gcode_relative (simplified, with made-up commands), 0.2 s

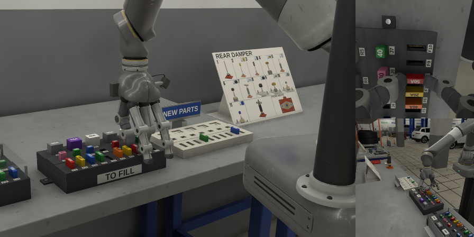R 518 259 932, -3 -1 -100, -95 -30 4, 23, tips 0 -24 175, 30 94 176, 0 23 178, -30 98 175. Camera -499 547 1317, 89 -35 -29, -35 -94 4

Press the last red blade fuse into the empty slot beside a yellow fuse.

G91 G1 X0.0 Y-0.1 Z6.3 A0.0 B0.0 C0.0 S26.4
M100 (thumb) 0.0 -7.4 1.9
M100 (middle) 0.0 10.3 3.1
